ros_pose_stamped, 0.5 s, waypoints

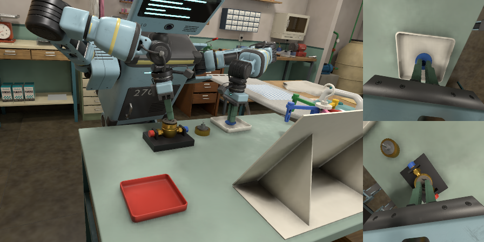R 438 -111 102, 13 22 -97, 87 -50 0, 10. L 407 216 34, 0 0 -100, -98 21 0, 10. Base. Camera 1120 -550 411, -75 54 -37, 55 83 10
right_pose: {position: {x: 0.4378, y: -0.1106, z: 0.1023}, orientation: {x: -0.858, y: -0.496, z: -0.113, w: 0.064}}
right_gripper: {position: 0.0100}
left_pose: {position: {x: 0.4072, y: 0.2155, z: 0.0341}, orientation: {x: 0.628, y: -0.778, z: -0.003, w: 0.000}}
left_gripper: {position: 0.0103}
base: {forward: 0.0000, left: 0.0000, turn_left: 0.000}

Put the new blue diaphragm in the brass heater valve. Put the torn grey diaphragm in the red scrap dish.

right_pose: {position: {x: 0.5069, y: -0.1695, z: 0.1228}, orientation: {x: -0.860, y: -0.493, z: -0.118, w: 0.066}}
right_gripper: {position: 0.0080}
left_pose: {position: {x: 0.4137, y: 0.1506, z: 0.0990}, orientation: {x: 0.621, y: -0.784, z: -0.004, w: 0.002}}
left_gripper: {position: 0.0080}
base: {forward: -0.0001, left: 0.0001, turn_left: 0.000}
